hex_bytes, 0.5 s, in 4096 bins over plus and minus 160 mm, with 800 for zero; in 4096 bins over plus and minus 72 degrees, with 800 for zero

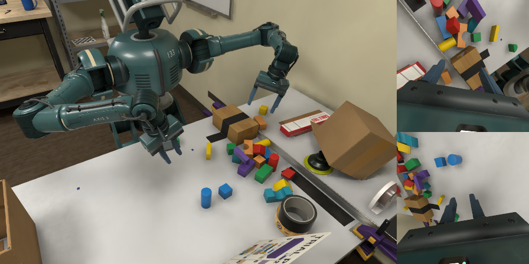R -76 555 580, 25 96 16, -75 29 -60, 31. L 239 562 859, -27 96 -8, -94 -25 24, 80. Base. Camera 744, 0 63 78, 100 0 0

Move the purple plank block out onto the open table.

909210B1F7F2834820B79B5094762D7EC81C4A5454800800800
